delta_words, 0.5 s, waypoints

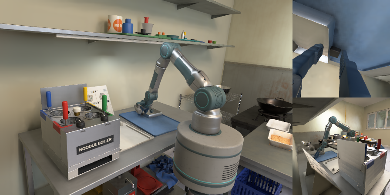R -20 572 1533, -33 79 52, -78 8 -62, 51. Base. Camera 602, 2 27 96, 100 -6 0

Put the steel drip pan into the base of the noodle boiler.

R right 4 down 1 away 4 tipaway 0 close 40 B500500500
